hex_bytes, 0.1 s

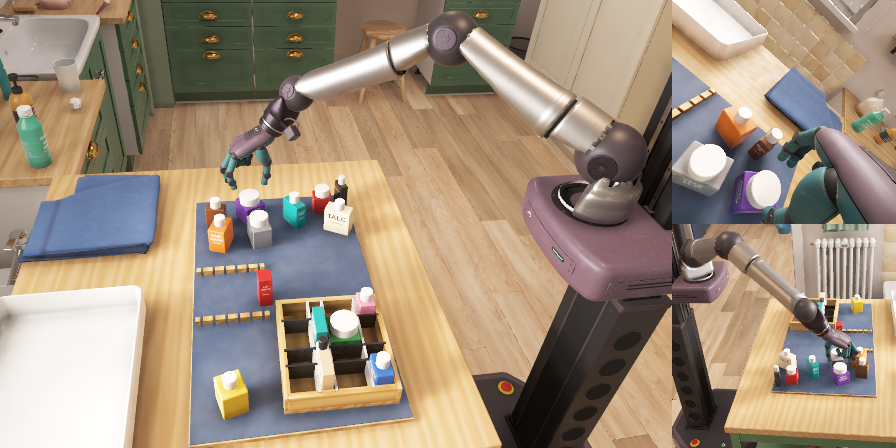R -159 754 1084, 0 100 0, -97 0 -24, 55, tips 15 12 124, 24 82 125, 6 82 125, -10 40 66, -21 39 60. Base. Camera 872, 4 63 78, 100 -6 0

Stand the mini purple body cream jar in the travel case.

8018008738008008006C5800800800800800800800800800800800800800800800800800800
